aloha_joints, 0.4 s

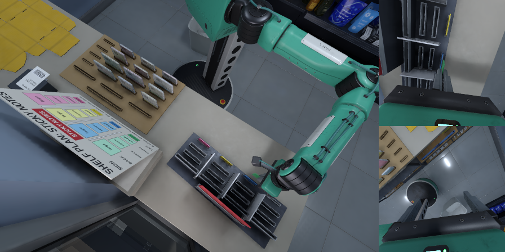R joints 152 82 -118 119 -65 115 -139, 377 -439 340, 0 1 -100, 0 -100 -1, 110. L joints 77 111 -78 97 95 -89 -84, 307 734 139, 0 -1 -100, -94 -34 0, 2. Torso joints 581. Base. Camera 591 595 795, -23 -24 -94, -86 51 8
[1.348, 1.935, -1.370, 1.697, 1.654, -1.553, -1.460, 0.02, 2.661, 1.426, -2.059, 2.076, -1.130, 2.008, -2.430, 1.00, 0.581, 0.000, 0.000, 0.000]

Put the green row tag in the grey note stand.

[1.322, 1.916, -1.419, 1.406, 1.665, -1.500, -1.734, 0.00, 2.660, 1.426, -2.060, 2.076, -1.131, 2.007, -2.430, 1.00, 0.581, 0.000, 0.000, 0.000]
